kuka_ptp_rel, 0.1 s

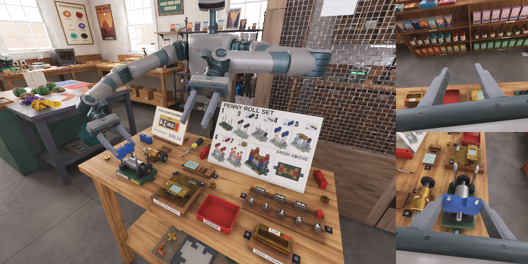R joints 73 24 -84 53 -53 62 -78, 768 -60 115, 0 75 -66, 100 0 0, 80. L joints 87 53 -86 116 -144 73 75, 756 294 318, 82 7 -57, 8 -100 0, 58. Torso joints 813. Base. Camera 1173 557 538, -76 -46 -46, -51 86 -1

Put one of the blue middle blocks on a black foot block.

R: PTP_REL {A1 -0.53, A2 -0.30, A3 0.16, A4 -0.71, A5 -0.04, A6 -0.01, A7 -0.69}
R: GRIP(69.4)
